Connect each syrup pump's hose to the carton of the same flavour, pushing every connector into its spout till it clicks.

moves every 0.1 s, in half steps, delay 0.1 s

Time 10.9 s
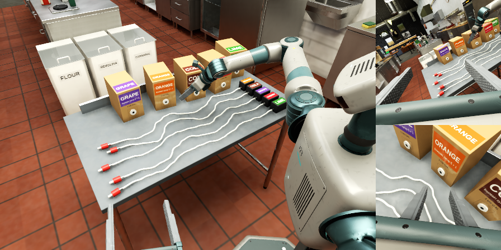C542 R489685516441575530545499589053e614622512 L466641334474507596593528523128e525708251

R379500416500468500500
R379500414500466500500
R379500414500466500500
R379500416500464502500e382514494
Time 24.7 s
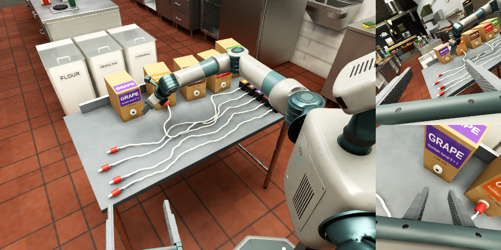C542 R444691496450579537550492586047e555631507 L466641334474507596593528523128e525708251

R441502422496450503500
R441506422494452503500
R443512424494452503500e470506487
R445516422494450503500e463504484
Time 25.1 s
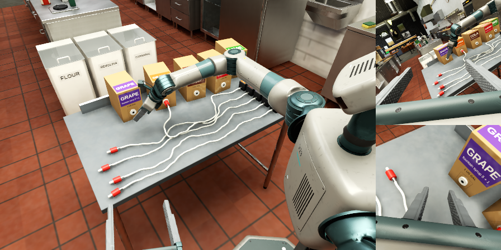C542 R434692483441579519523494597047e552632505 L466641334474507596593528523128e525708251

R445522422496450503500
R445526422496450503500
R445530422494450503500
R447532423494450503500
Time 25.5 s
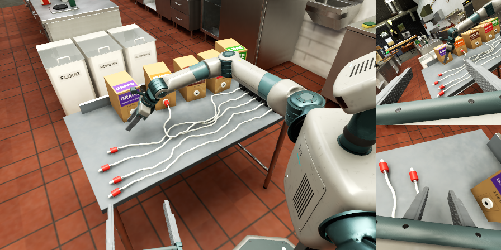C542 R424696470438579499494496600047e546633502 L466641334474507596593528523128e525708251

R449532423494452503500
R450528425497454505500
R457524434497460505500
R467520446496466503500
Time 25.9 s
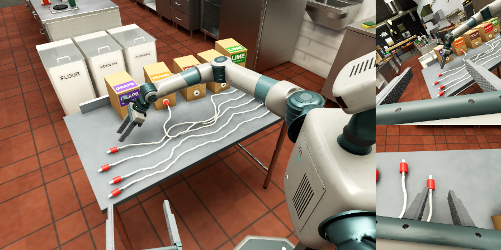C542 R415702457440578479466499594047e537637497 L466641334474507596593528523128e525708251

R481510467
hold
R499500494500496502500
hold
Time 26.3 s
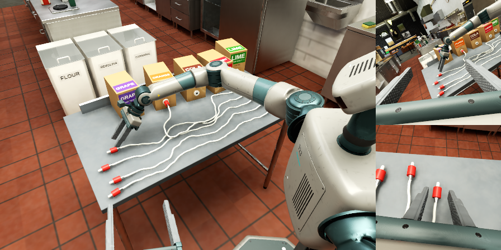C542 R412705452443577471456500590047e532640493 L466641334474507596593528523128e525708251

hold
hold
R495520495
R486542490
R482560487
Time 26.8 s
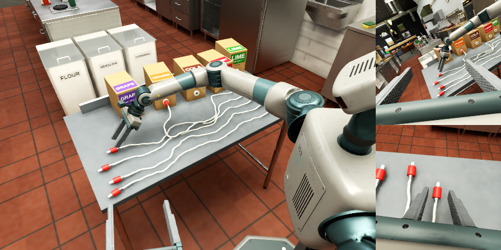C542 R411705452442576471455500589047e532641493 L466641334474507596593528523128e525708251

R480558489e467526471
R488540490
R495518495
hold
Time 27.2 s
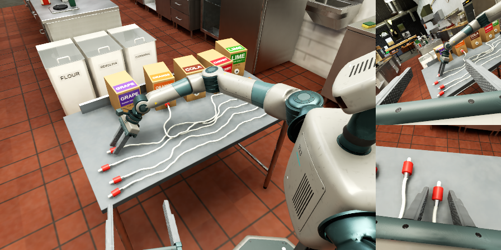C542 R408715450443577471455500589047e528645489 L466641334474507596593528523128e525708251

R502498498500500500460
R502498498500500500460
R502498498500500500460
R502498500500500500490
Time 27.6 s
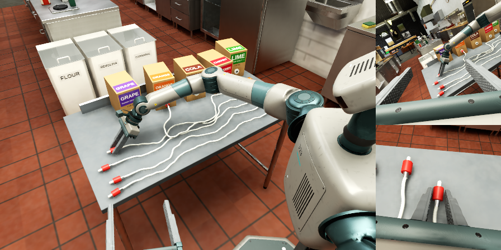C542 R408716450443577471455500589025e527645489 L466641334474507596593528523128e525708251

R502498500500500500490
R502498500500500500490
hold
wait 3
R507468503
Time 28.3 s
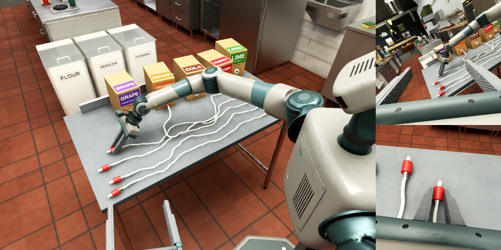C542 R408716450443576471455500589024e527645489 L466641334474507596593528523128e525708251

R514440512500502500500
R531420532498512500500
R549420551496524501500
R564424571494534503500
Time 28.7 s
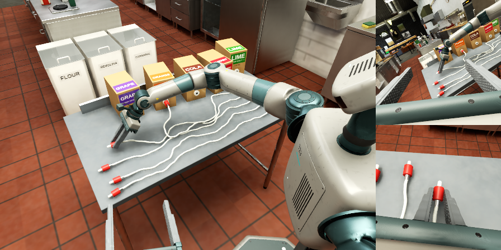C542 R410707453441576473458500591024e530641492 L466641334474507596593528523128e525708251

R574424582492538503500
R581426589490538504500
R581424590490538502500
R583426590492538501500
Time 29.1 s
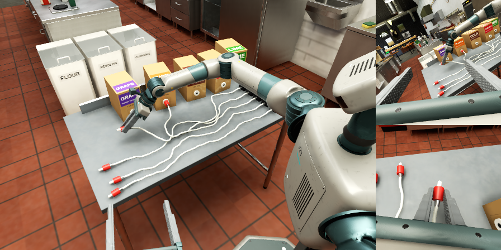C542 R422695468435574483479504598024e545635502 L466641334474507596593528523128e525708251

R583426590492538501500
R585430592492540501500
R590434593490542504500
R596446592490542504500
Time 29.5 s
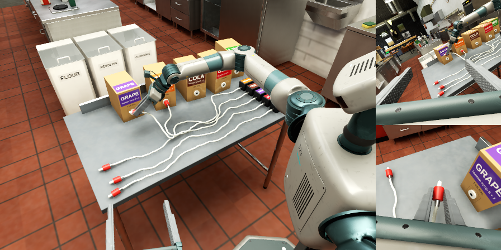C542 R438682486431572497506510599024e567629510 L466641334474507596593528523128e525708251

R601456591490544504500
R607470590490546502500
R611484588490546502500
R615498585492546501500
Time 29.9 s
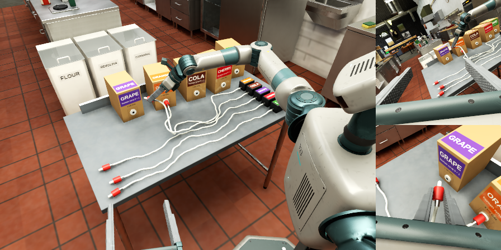C542 R453676500430571509528515595024e581627513 L466641334474507596593528523128e525708251

R616512581492546501500
R619528574490546504500
R618540570490546504500e592492494
R617552563490544502500e586494491 Le494504501
